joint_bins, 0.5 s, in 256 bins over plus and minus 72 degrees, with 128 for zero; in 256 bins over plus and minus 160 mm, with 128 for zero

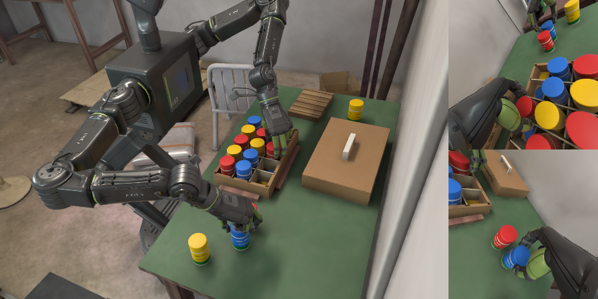R joints 94 82 -94 107 94 -53 -6, 463 -360 75, 0 0 -100, 86 50 0, 41, tips 15 19 124, 24 74 125, 6 74 125, -10 40 64, -21 40 57. L joints 118 18 -121 112 71 -36 63, 440 -42 76, 1 0 -100, -71 71 -1, 56, tips 15 -11 124, 24 -82 125, 6 -82 126, -10 -40 63, -21 -39 57. Torso joints 310. Base. Camera 750 -857 821, -39 65 -65, 89 44 -10

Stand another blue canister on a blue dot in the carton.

139 126 138 125 134 108 130 68 127 130 128 128 126 128 128 126 128 128 128 125 128 128 126 139 139 128 136 145 129 111 148 128 128 128 128 128 128 128 128 128 128 128 130 128 128 129 127 128 128 128
